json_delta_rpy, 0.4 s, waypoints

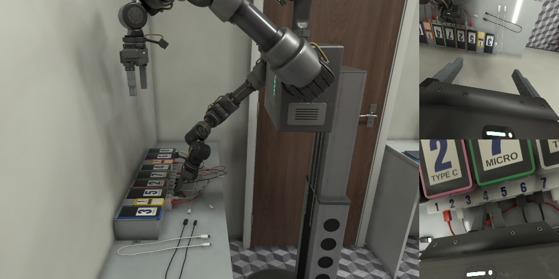R 513 -76 841, 50 4 -87, 7 -100 0, 15. L 572 183 1339, 0 0 -100, 0 100 0, 110. Base. Camera 299 1087 1502, 5 -94 -34, -100 -6 0

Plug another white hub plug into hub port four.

{"right": {"position": {"x": -4.5, "y": -0.4, "z": 7.7}, "rotation": {"roll": 0.0, "pitch": 0.0, "yaw": 1.1}, "grip": 0.27}, "left": {"position": {"x": -0.6, "y": -0.2, "z": 0.3}}, "base": {"forward": 0.2, "left": 0.0, "turn_left": 0.0}}
